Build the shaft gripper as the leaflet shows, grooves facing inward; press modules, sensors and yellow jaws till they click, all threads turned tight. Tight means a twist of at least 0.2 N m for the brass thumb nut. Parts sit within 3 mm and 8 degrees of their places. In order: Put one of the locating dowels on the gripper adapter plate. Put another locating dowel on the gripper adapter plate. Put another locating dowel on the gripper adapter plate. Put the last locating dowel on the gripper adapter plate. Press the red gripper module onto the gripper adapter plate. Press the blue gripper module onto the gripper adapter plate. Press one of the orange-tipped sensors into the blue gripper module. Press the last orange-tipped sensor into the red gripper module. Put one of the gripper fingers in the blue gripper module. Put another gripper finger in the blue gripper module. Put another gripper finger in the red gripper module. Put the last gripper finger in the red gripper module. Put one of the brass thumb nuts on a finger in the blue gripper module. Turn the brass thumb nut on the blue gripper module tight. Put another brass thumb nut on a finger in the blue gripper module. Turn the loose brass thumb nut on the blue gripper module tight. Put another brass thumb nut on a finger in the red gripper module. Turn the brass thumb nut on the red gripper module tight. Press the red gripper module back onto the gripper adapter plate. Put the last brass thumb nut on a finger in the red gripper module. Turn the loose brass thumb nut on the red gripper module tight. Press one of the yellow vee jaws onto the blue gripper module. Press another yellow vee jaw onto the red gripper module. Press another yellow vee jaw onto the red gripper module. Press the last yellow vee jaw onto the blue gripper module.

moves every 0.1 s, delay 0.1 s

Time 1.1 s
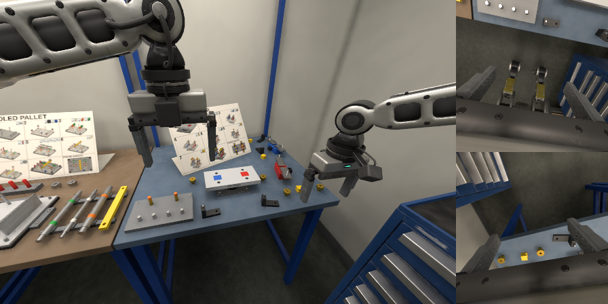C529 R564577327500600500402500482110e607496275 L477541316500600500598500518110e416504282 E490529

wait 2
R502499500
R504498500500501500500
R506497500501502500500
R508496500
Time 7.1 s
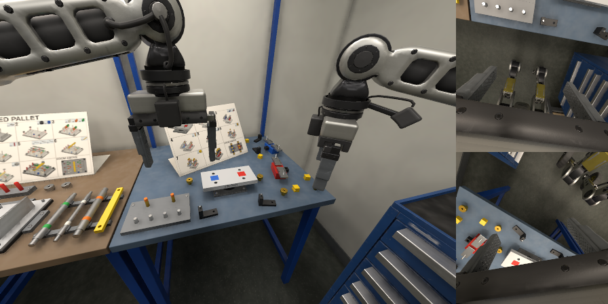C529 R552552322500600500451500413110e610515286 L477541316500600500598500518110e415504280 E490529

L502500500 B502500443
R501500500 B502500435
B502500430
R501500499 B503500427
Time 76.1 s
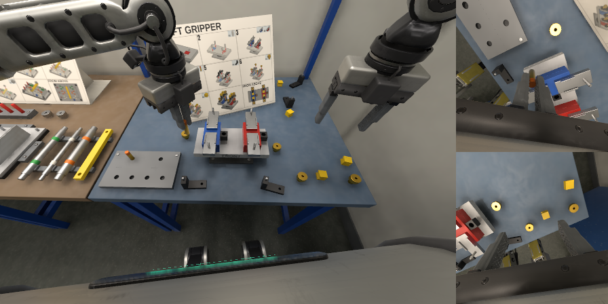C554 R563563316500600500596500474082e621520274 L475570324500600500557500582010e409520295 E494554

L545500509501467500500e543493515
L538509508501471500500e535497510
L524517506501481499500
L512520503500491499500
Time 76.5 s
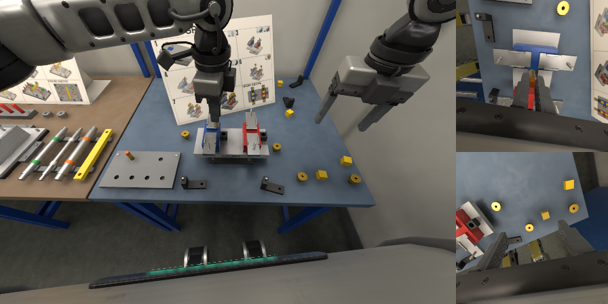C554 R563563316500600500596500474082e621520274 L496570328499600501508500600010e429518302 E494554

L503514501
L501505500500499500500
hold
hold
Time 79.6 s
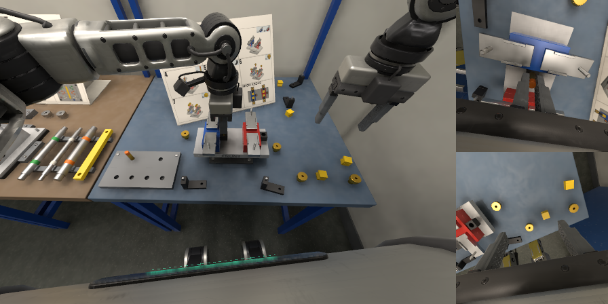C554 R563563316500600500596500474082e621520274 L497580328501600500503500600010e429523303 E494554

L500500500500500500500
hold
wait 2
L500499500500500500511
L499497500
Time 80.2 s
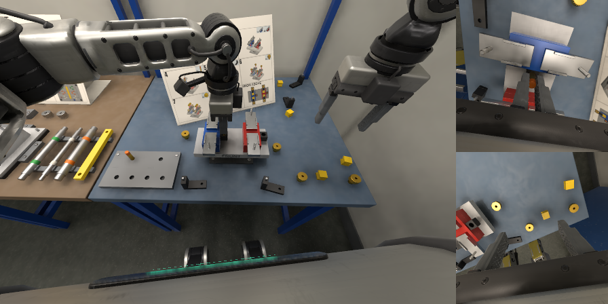C554 R563563316500600500596500474082e621520274 L497580328501600500503500600011e429523303 E494554

L499496500
L500498500500500501500
hold
hold
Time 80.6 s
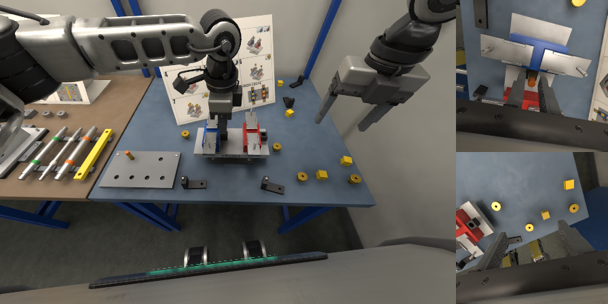C554 R563563316500600500596500474082e621520274 L497579328500600500503500600021e429522303 E494554

hold
L500490499
L498481499
L487480498500497500500
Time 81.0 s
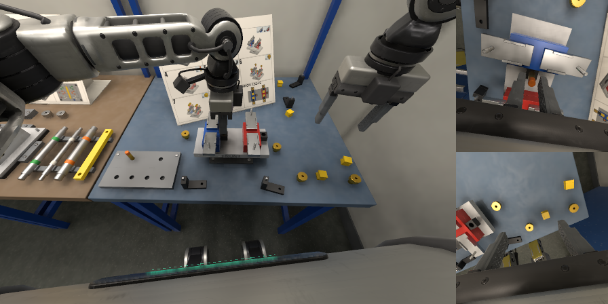C554 R563563316500600500596500474082e621520274 L497576328500600500503500600021e429520303 E494554

L474485497500494500500
L461493495500492500500
L453500493500490500512
L449506492500489500500
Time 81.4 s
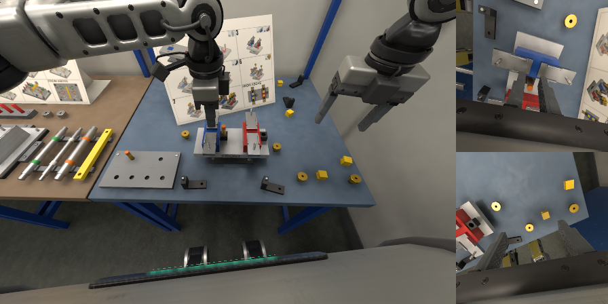C554 R563563316500600500596500474082e621520274 L487571327500600501496499600021e420519300 E494554

L448509493500489500500
L449510493500489500500
L449511493499489500500
L449512493499490501500
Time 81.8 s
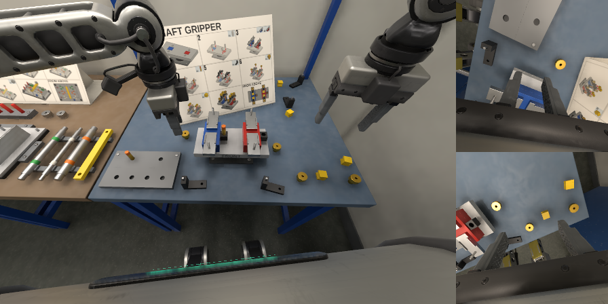C554 R563563316500600500596500474082e621520274 L462575323500600501477499597033e396522287 E494554

L450512493500490501500
L451514493500489501500
L451516493500489500500e474505467
L455517494500491500500e479505469
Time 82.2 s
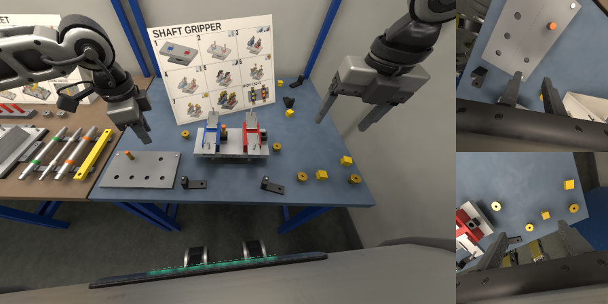C554 R563563316500600500596500474082e621520274 L440581321500600501462499592033e383525273 E494554

L461518494500492500500e484506474
L472519496500494501500e490506482
L482516498500496501500
L492511499
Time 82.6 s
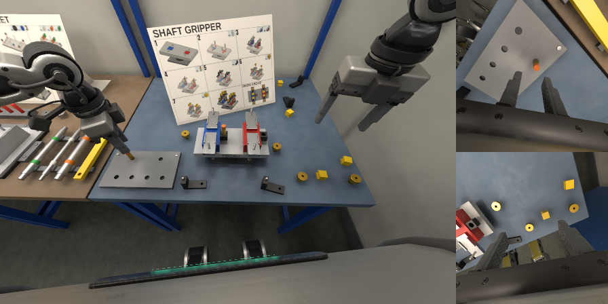C554 R563563316500600500596500474082e621520274 L426589318499600501452499588033e378527264 E494554

L497504500
hold
hold
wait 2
L501508501500500499500
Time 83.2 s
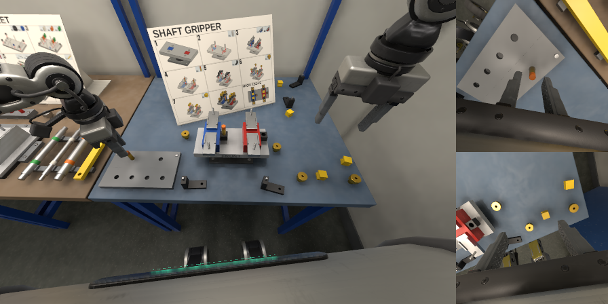C554 R563563316500600500596500474082e621520274 L424590318499600501452499588033e378527264 E494554

L502515502499500499500
L501517502
L500513501
L500507500
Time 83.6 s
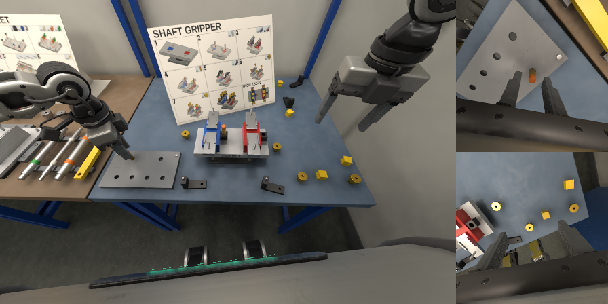C554 R563563316500600500596500474082e621520274 L425595319500600500452500588033e378529265 E494554

hold
hold
L500500500500500500466
hold
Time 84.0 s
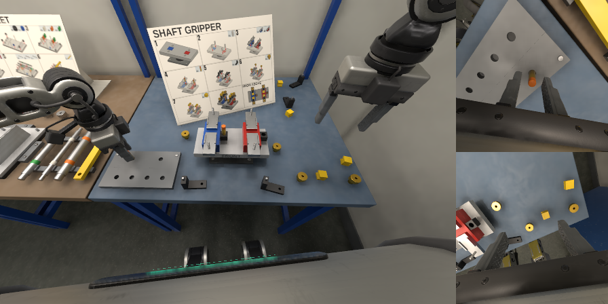C554 R563563316500600500596500474082e621520274 L425597319500600500452500588033e378530265 E494554

hold
hold
hold
hold
R505494496500501500500 L500492500
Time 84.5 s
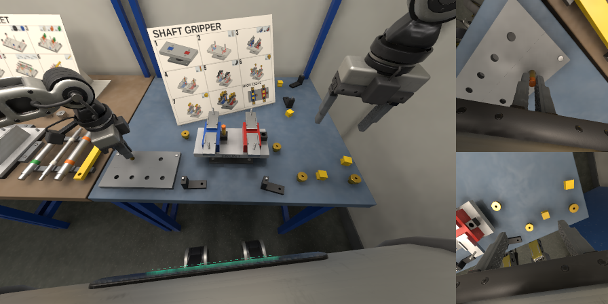C554 R563563316500600500596500474082e621520274 L425597319500600500452500588011e378530265 E494554

R511488491500503500500 L502484500500501500500
R516486486500504500500 L511477500500502500500
R518489485500505500500 L523475502500503500500
R517495487500505500500 L535475504500505500500
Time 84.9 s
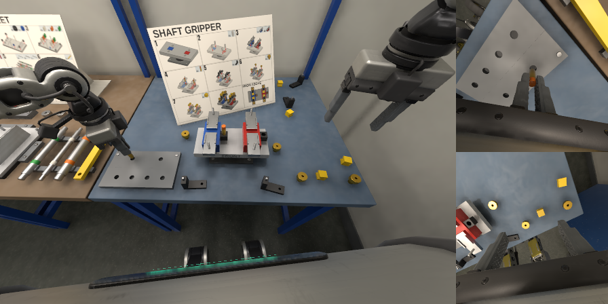C554 R567559312500600500595500470082e623520270 L426591319500600500453500588011e379528266 E494554

R513500490500503500500 L543477504500507500500
R507501494 L548479504500507500500e524488532
R502501498 L550480504500507500500
L550481505500507500500
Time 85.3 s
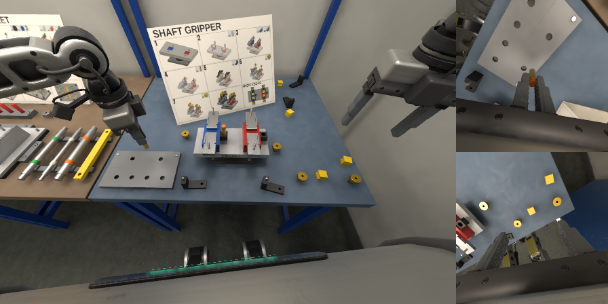C554 R573558308500600501594500466082e626522263 L444581321500600500461500592010e386524277 E494554

L550482505500508500500
R500500500500501500500 L550483504500508500500
L550484504500507500500
L551484505500507500500
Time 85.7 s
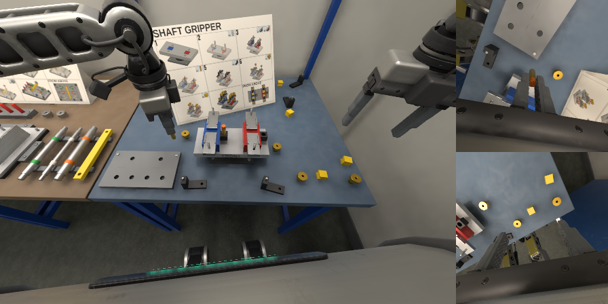C554 R573558308500600501594500465082e626522263 L465573322499600500472500596010e401520290 E494554

L551485505501508500500
L551486504501508499500
L551487504500507499500
L552490505500507500500
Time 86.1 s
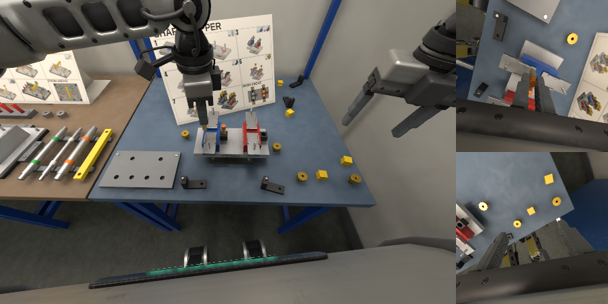C554 R573558308500600501594500465082e626522263 L490566324499600500484500599010e425516301 E494554

L553492505500508500500
L553497505501508500500
L551503505501508499500
L545513504501507499500
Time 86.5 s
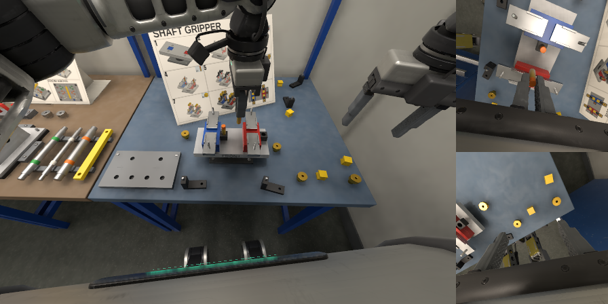C554 R573558308500600501594500465082e626522263 L510563326499600500494500600010e443514303 E494554

L536522504500505500500
L522526503500503500500
L509524502
L502514501501501499500
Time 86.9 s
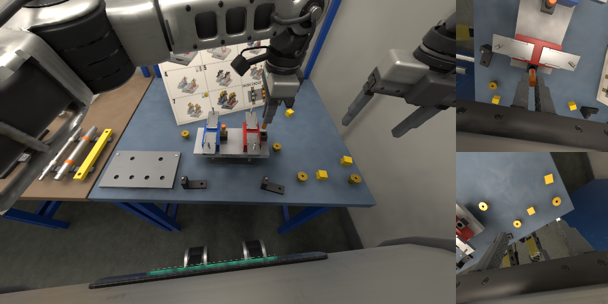C554 R573558308500600501594500465082e626522263 L526571327498600499502501600010e459519303 E494554

hold
hold
L500500501
hold
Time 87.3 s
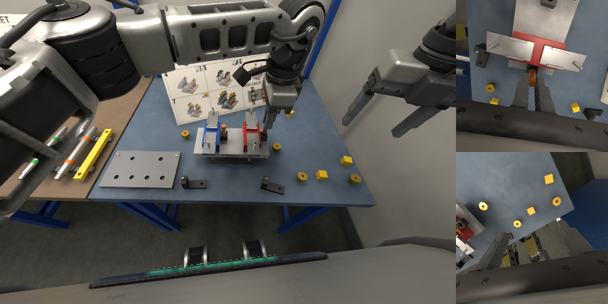C554 R573558308500600501594500465082e626522263 L526575328499600500503500600010e459520303 E494554

hold
L499501500
L499502500
L499504500
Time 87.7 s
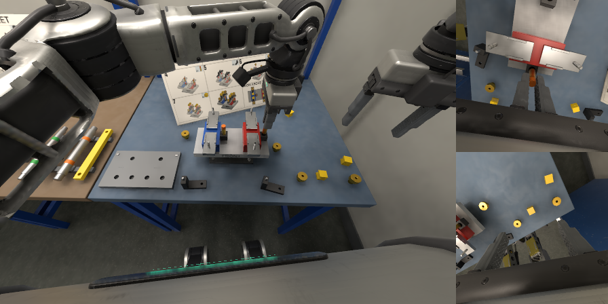C554 R573558308500600501594500465082e626522263 L526575328499600500503500600010e459521303 E494554

L500505500
L500505500
L500505500
L500506500
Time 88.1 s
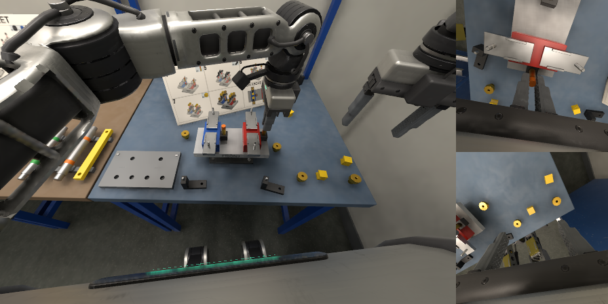C554 R573558308500600501594500465082e626522263 L526577328499600500503500600010e459522303 E494554

L500506500
L500505500
L500505500
L500505500
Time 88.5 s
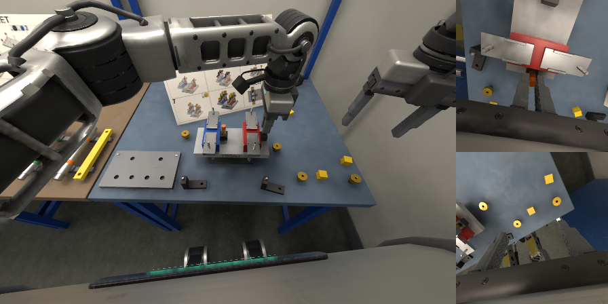C554 R573558308500600501594500465082e626522263 L526579328499600500502500600010e459523303 E494554

L500507501
L500509501499500500500
L500511500
L500513500
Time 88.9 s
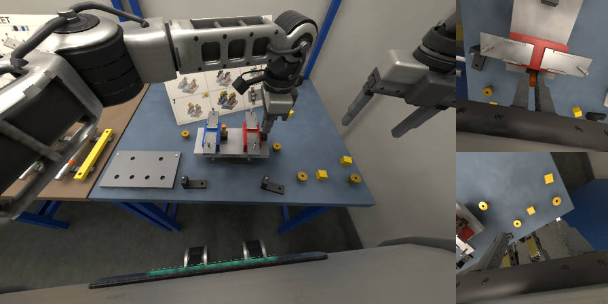C554 R573558308500600501594500465082e626522263 L526580328499600500502500600011e459523303 E494554

L500500501
hold
hold
hold
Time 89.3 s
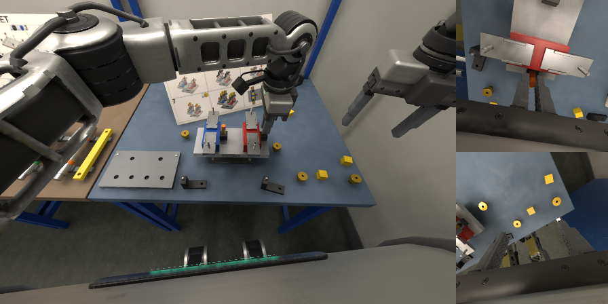C554 R573558308500600501594500465082e626522263 L526580328499600500503500600010e459523303 E494554

hold
hold
L500497501
L500496501
hold
hold
L500500500
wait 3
L500499500500500500511
